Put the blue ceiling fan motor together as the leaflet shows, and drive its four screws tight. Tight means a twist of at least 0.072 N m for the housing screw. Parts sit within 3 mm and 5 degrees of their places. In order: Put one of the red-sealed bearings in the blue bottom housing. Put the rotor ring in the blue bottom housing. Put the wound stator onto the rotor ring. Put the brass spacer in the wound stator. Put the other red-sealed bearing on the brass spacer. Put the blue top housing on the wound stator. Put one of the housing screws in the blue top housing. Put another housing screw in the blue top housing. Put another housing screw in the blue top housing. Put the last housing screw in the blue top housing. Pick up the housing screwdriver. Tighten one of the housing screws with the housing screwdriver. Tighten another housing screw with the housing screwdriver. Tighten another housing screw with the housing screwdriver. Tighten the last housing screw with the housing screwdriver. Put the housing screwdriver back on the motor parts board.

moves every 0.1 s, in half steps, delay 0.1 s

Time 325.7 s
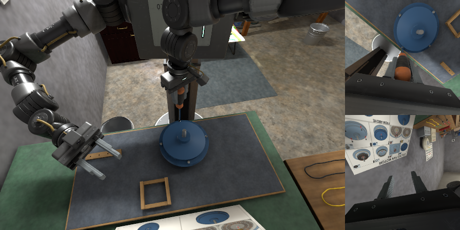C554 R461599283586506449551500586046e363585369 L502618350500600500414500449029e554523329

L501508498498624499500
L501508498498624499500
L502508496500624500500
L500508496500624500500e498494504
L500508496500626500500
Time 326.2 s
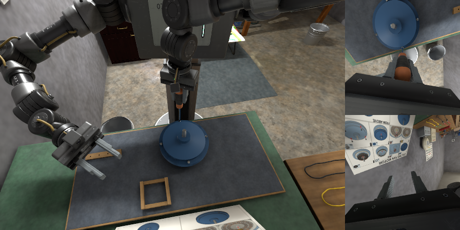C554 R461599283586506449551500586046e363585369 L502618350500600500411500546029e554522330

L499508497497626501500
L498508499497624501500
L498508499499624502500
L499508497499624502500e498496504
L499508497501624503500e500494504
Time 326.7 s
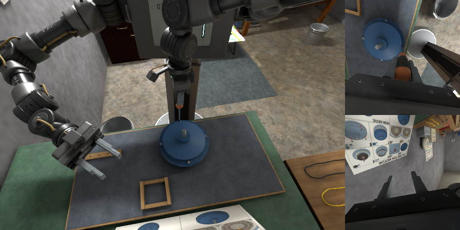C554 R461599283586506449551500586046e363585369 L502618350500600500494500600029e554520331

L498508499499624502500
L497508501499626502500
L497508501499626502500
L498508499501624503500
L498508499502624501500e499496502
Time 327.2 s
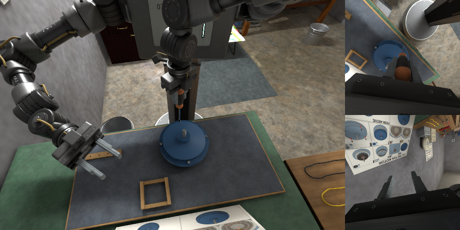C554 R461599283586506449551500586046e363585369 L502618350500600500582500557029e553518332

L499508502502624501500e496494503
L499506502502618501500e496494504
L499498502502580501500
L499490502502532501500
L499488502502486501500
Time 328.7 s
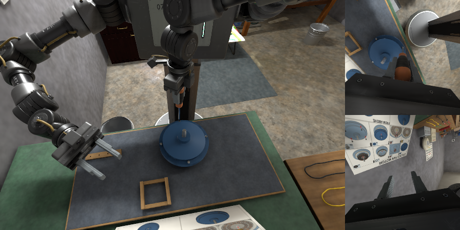C554 R461599283586506449551500586046e363585369 L502616350499600500541500591029e555518332

L502498501500378500500
L502500501500376500500
L503500499498376499500
L500500500500376500500e496502500
L499498502500376500500
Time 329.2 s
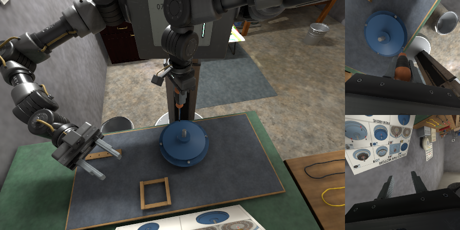C554 R461599283586506449551500586046e363585369 L502616350499600499444500583029e555520330

L501500503500378500500
L501500503500378500500
L502500501500378500500
L502500501500376500500e498504499
L502500501500376500500
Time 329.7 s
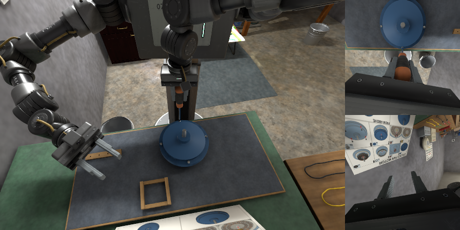C554 R461599283586506449551500586046e363585369 L502616350500600499400500495029e555522330

L499498502500376500500
L499498502500378500500
L499500502502384501500e501504498
L500500500502422501500
L500500500500464500500
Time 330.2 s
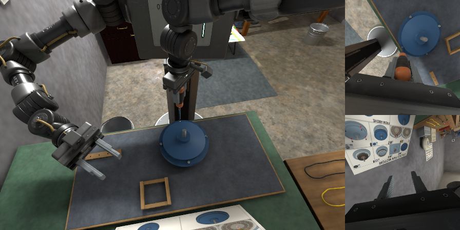C554 R461599283586506449551500586046e363585369 L502616350500600500451500413029e555523329

hold
hold
hold
L500502500
L502506501
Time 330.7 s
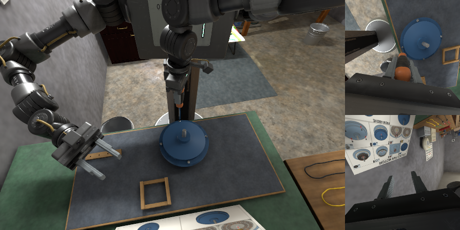C554 R461599283586506449551500586046e363585369 L502616350501600500465500406029e554523329

L502510501
L500512500500504500500
L500510500501524498500
L502508501501550498500
L502508501500582500500
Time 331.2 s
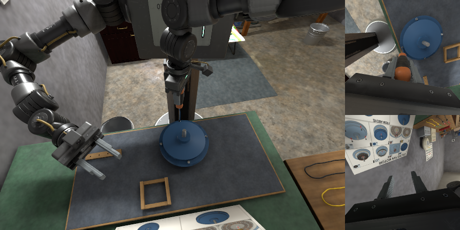C554 R461599283586506449551500586046e363585369 L502618350501600500457500410029e554524329

L503508499500606500500
L503508499501620498500
L501508498501624498500e499494502
L501508498500624500500e495492506
L501508498500624500500
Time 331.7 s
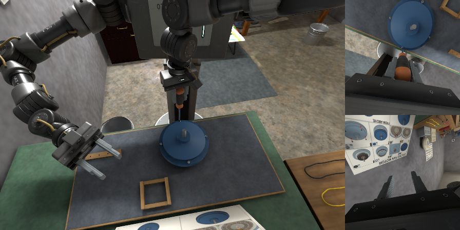C554 R461599283586506449551500586046e363585369 L502618350500600500403500477029e554523329

L501508498500624500500
L501508498500624500500
L499508497500624500500
L499508497499624502500e498496504
L499508497499624502500e498494504
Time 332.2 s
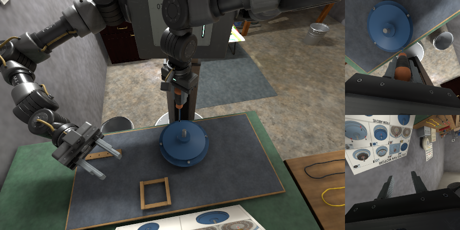C554 R461599283586506449551500586046e363585369 L502618350500600500429500571029e554522330

L498508499499626502500e498496504
L498508499499626502500e497498501
L498508499499624502500e499498502
L498508499501626503500
L498508499501624503500
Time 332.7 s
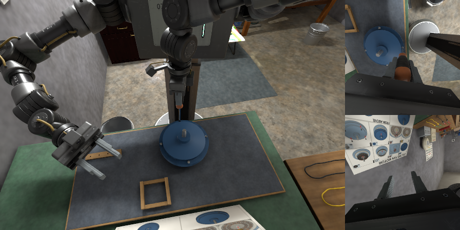C554 R461599283586506449551500586046e363585369 L502618350500600500524500597029e553519331

L498508499501626503500
L497508501501624503500e496498503
L497508501501626503500e496496503
L497508501502624501500e496496503
L497508501502624501500e497500501
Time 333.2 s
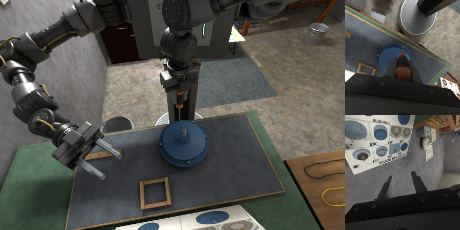C554 R461599283586506449551500586046e363585369 L502618350500600500595500530029e553518332

L499508502502616501500e497500501
L499508502501574503500
L499506502501528503500
L499498502
L499490502502494501500
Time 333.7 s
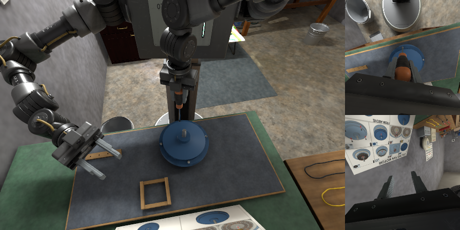C554 R461599283586506449551500586046e363585369 L502618350500600500595499469029e552516333

L497488501502476501500
L499490502502452501500
L502498501500416500500
L501500498500388500500e504506496
L499500497500372500500
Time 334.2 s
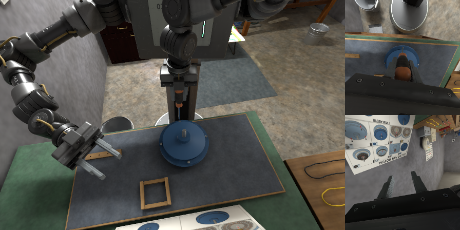C554 R461599283586506449551500586046e363585369 L502616351500600500600500508029e554516333

L499500497500368500500
L502500501500370500500e503506495
L502500501500376500500
L502500501500416500500
L500500500500462500500
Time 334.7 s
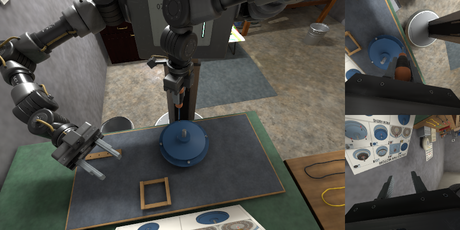C554 R461599283586506449551500586046e363585369 L502616350500600500542500591029e554518332

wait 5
L502500501
hold
hold
hold
L502502501
L502506501
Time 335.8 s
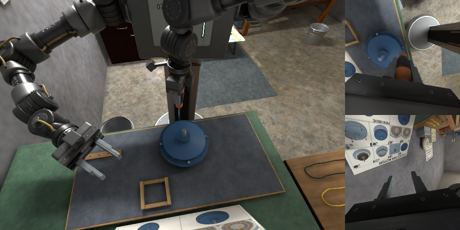C554 R461599283586506449551500586046e363585369 L502617350500600500535500594029e554519331

L502512501
L502512501500504500500
L502510501499520502500
L500510500500540500500
L500510500502560501500
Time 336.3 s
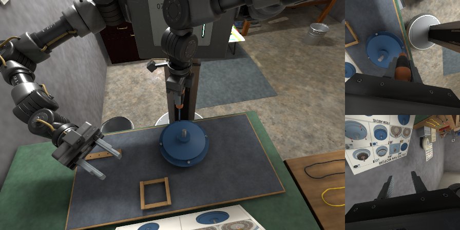C554 R461599283586506449551500586046e363585369 L502618350500600500539500592029e554519331

L500510500502572501500e496500503
L500510500502564501500e499500502
L500500500500486500500e501504498
hold
L501500498
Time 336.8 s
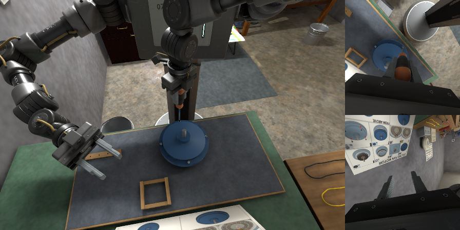C554 R461599283586506449551500586046e363585369 L502618350500600500569500572029e554519332

hold
hold
hold
hold
L500498500
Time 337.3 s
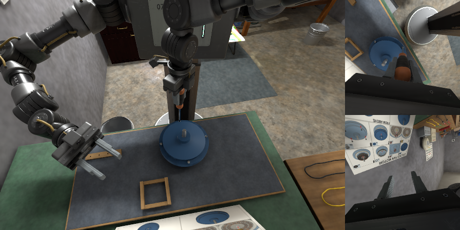C554 R461599283586506449551500586046e363585369 L502618350500600500559500581029e554519331

L500492500
L501476498
L501462494500498500500
L503458490500486500500
L502462487500468500500
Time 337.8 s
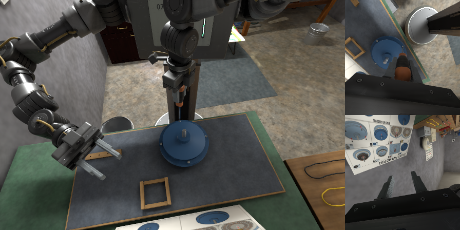C554 R461599283586506449551500586046e363585369 L502613349500600500558500581029e556517332

L503466481500436500500
L504466475500408500500
L505466467500388500500e521484506
L507466463500382500500
L506464461498378499500
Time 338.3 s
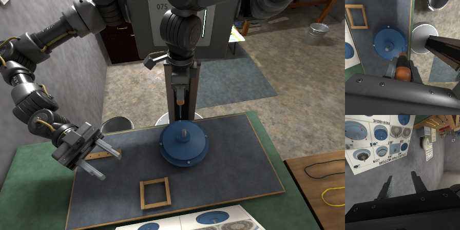C554 R461599283586506449551500586046e363585369 L503605344500600500496500600029e561513334

L508466462501378498500
L506466461501378498500
L506466461500380500500e513490506
L506468461498380499500e510476516
L506472461498380499500e509480513
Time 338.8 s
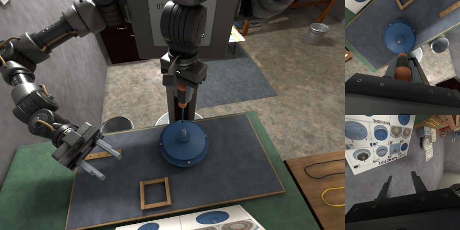C554 R461599283586506449551499586046e363585369 L505596334500600500413500550029e565511334

L507482459500378500500e504486509
L507492454500378500500e503496504
L508508453500378500500e502510492
L506520456500380500500e501524485
L507530459500380500500e498520486
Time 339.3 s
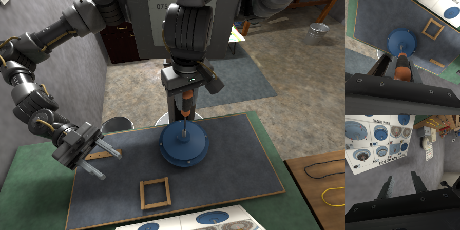C554 R461599283586506449551500586046e363585369 L506594324500600501412500453029e566509336

L506532461500380500500e497524483
L506532461498378499500e499532479
L505534462498378499500e497528483
L506536461500378500500e496526485
L506534461500380500500e498530481
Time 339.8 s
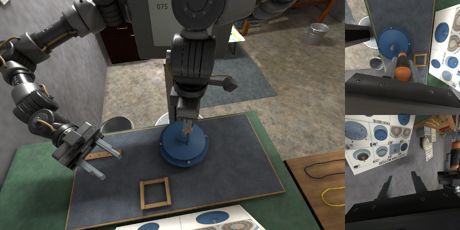C554 R461599283586506449551500586046e363585369 L508602314500600500493500400029e566516331

L507532463500382500500e497530483
L506530465500388500500e497524487
L505526471500412500500e496522489
L503522481500442500500e499522488
L502528492500472500500e501522489
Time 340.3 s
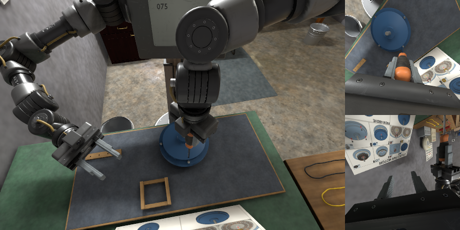C554 R461599283586506449551500586046e363585369 L509610306500600501571501430029e565522328

L501532498
L502528501
hold
hold
L499498502
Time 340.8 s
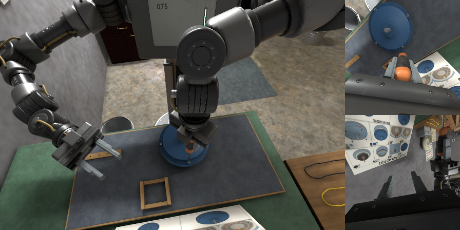C554 R461599283586506449551500586046e363585369 L509615305500600501577501436029e565526326

hold
hold
L502504501
L504510500
L504514500
L502514501498502499500
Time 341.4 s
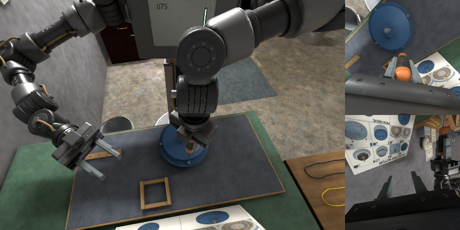C554 R461599283586506449551500586046e363585369 L509616305500600501577501436029e565527326

L500510500498522499500
L500510500498548499500
L501510498500584500500
L501510498500608500500e493482510
L501510498500624500500e489476512
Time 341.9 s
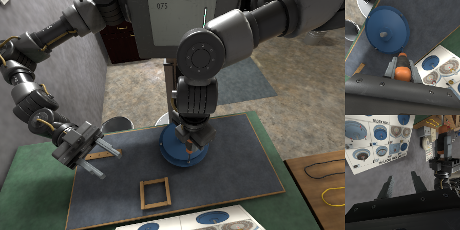C554 R461599284586506449551500586046e363585369 L510617305500600500556500417029e565526326

L501510498500626500500e487476513
L501510498500628500500e485478512
L501510498500628500500e482480513
L500510500500630500500e482480513
L500510500498630499500e479480514
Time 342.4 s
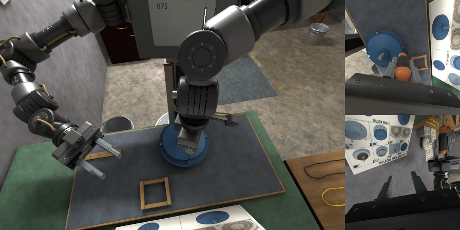C554 R461599284586506449551500586046e363585369 L510617305500600501458501409029e562520329

L500510500498628499500e479480514
L500508500498628499500e487488509
L501508498500628500500e490492506
L501508498500628500500e496502498
L501508498500628500500e496500500
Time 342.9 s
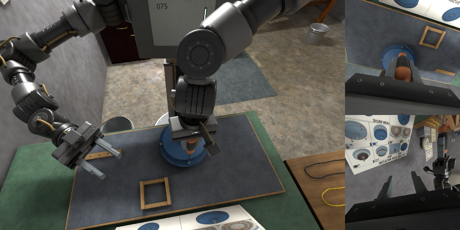C554 R461599284586506449551500586046e363585369 L509617305500600500400500492029e558516332

L500508500498628499500e499504497
L500508500500628500500e497500501
L501508498500628500500e501504498
L503508499500628500500e504504497
L503508499499628502500e504504497
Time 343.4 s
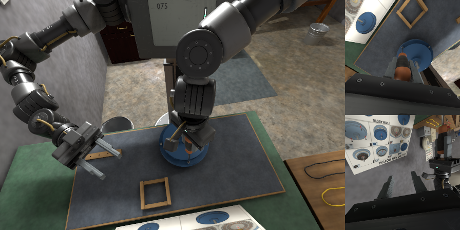C554 R461599283586506449551500586046e363585369 L509617305501600500444500583029e557515333

L503508499499628502500e503502499
L501508498500628500500e498502499
L501508498500628500500e500506496
L501508498500628500500e498502499
L501508498500628500500
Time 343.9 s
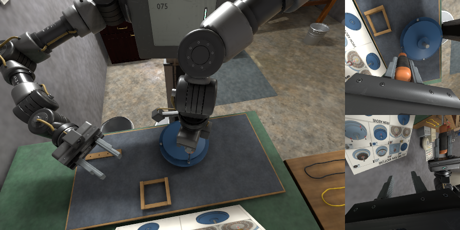C554 R461599283586506449551500586046e363585369 L510617305500600500544500590029e558515333

L500508500500620500500
L500508500498580499500
L500508500498538499500
hold
hold
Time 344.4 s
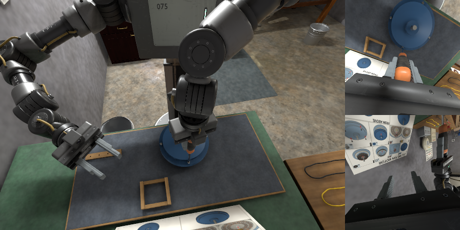C554 R461599284586506449551500586046e363585369 L510617305500600500594500533029e556513335

hold
L501498498
L501490498500496500500
L501488498500476500500
L500492500500452500500
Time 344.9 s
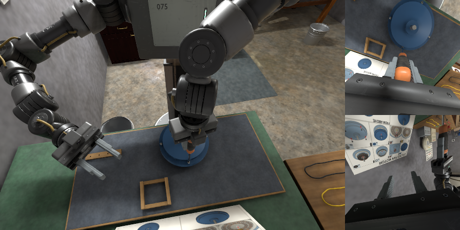C554 R461599283586506449551500586046e363585369 L510617305500600500594500533029e557512335

L501496503500420500500
L502498501500394500500
L503500499500380500500
L500502500500378500500
L500500500500378500500
